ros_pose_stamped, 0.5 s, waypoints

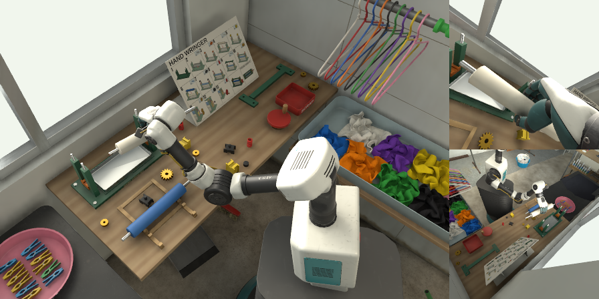R 638 -293 217, 11 -8 -99, 79 -60 14, 36, tips 15 22 124, 20 72 125, 4 72 125, -13 73 121, -27 72 110. Base. Camera 202 540 1255, 13 -61 -78, -98 -20 0
pose: {position: {x: 0.6377, y: -0.2926, z: 0.2169}, orientation: {x: 0.894, y: 0.443, z: 0.032, w: 0.062}}
gripper: {position: 0.0357}
thumb: {thumb_x: 0.0150, thumb_y: 0.0216, thumb_z: 0.1243}
index: {index_x: 0.0205, index_y: 0.0721, index_z: 0.1252}
middle: {middle_x: 0.0035, middle_y: 0.0724, middle_z: 0.1253}
ring: {ring_x: -0.0127, ring_y: 0.0732, ring_z: 0.1214}
little: {little_x: -0.0271, little_y: 0.0722, little_z: 0.1095}
base: {forward: 0.0000, left: 0.0000, turn_left: 0.000}

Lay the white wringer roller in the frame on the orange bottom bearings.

pose: {position: {x: 0.7572, y: -0.2708, z: 0.2310}, orientation: {x: 0.866, y: 0.495, z: 0.023, w: 0.067}}
gripper: {position: 0.0213}
thumb: {thumb_x: 0.0150, thumb_y: 0.0466, thumb_z: 0.1173}
index: {index_x: 0.0209, index_y: 0.0599, index_z: 0.1223}
middle: {middle_x: 0.0041, middle_y: 0.0663, middle_z: 0.1240}
ring: {ring_x: -0.0127, ring_y: 0.0694, ring_z: 0.1208}
little: {little_x: -0.0269, little_y: 0.0715, little_z: 0.1095}
